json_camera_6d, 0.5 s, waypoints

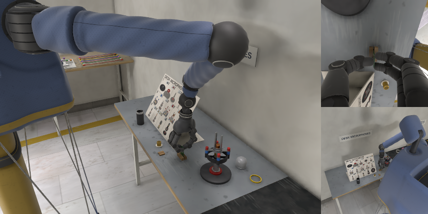R 106 208 1239, -6 91 41, -91 13 -41, 0, tips 0 -12 158, 15 9 159, -15 8 159. Base. Camera 797, -3 -89 -45
{"arm": {"position": [0.106, 0.208, 1.239], "rotation": [0.422, 0.398, -0.815, -0.905, 0.130, -0.405], "gripper": 0.000, "thumb": [0.000, -0.012, 0.158], "index": [0.015, 0.009, 0.159], "middle": [-0.015, 0.008, 0.159]}, "base": [0.000, 0.000, 0.000]}

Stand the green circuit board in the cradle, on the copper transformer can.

{"arm": {"position": [0.133, 0.118, 1.164], "rotation": [0.494, 0.304, -0.814, -0.869, 0.162, -0.467], "gripper": 0.000, "thumb": [0.000, -0.009, 0.155], "index": [0.015, 0.007, 0.158], "middle": [-0.015, 0.007, 0.158]}, "base": [0.000, 0.000, 0.000]}
